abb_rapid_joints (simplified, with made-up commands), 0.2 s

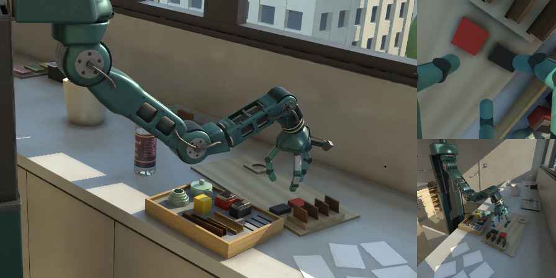R joints -5 44 72 8 -78 168, 655 68 962, -2 0 -100, -95 -31 2, 69, tips 0 -43 153, 37 21 152, -37 22 153. Torso joints 695. Base. Camera -145 -1353 1663, 34 87 -35, 94 -34 7
MoveAbsJ [-5.2,44.4,71.9,8.2,-78.3,168.4], v10, fine, tool0;
g_MoveTo 69.5;
Set_thumb [0.0,-43.3,152.9];
Set_index [37.1,21.4,152.3];
Set_middle [-37.3,21.5,152.5];
Set_torso [695.0];
Set_base [0.0,0.0,0.0];

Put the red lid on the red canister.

MoveAbsJ [-5.2,51.9,55.4,8.1,-68.1,167.8], v400, fine, tool0;
g_MoveTo 69.6;
Set_thumb [0.0,-43.3,152.8];
Set_index [37.3,21.3,152.3];
Set_middle [-37.5,21.4,152.4];
